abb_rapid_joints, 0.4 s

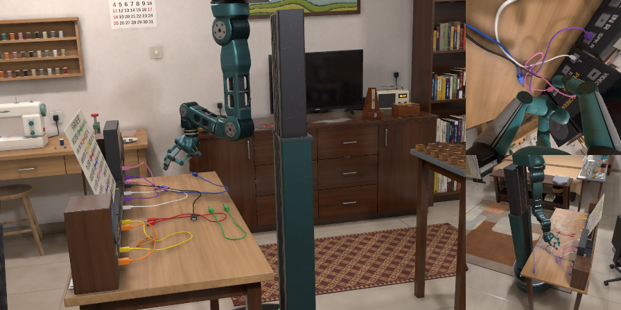R joints 47 -8 117 -1 -107 -51, 345 -202 109, 65 3 -76, 76 5 65, 37, tips 0 30 107, 22 13 153, -22 13 152. Torso joints 792. Base. Camera 185 1847 628, -4 -97 -23, -100 6 -5
MoveAbsJ [47.1,-8.2,116.5,-0.7,-106.8,-50.6], vmax, fine, tool0;
g_MoveTo 37.5;
Set_thumb [0.0,29.6,106.8];
Set_index [22.4,12.9,152.6];
Set_middle [-22.2,12.8,152.0];
Set_torso [791.9];
Set_base [0.0,0.0,0.0];

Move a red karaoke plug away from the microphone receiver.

MoveAbsJ [23.8,-13.2,117.5,-2.3,-104.7,-37.2], vmax, fine, tool0;
g_MoveTo 37.2;
Set_thumb [0.0,29.5,106.4];
Set_index [22.0,13.0,151.9];
Set_middle [-22.0,13.0,152.0];
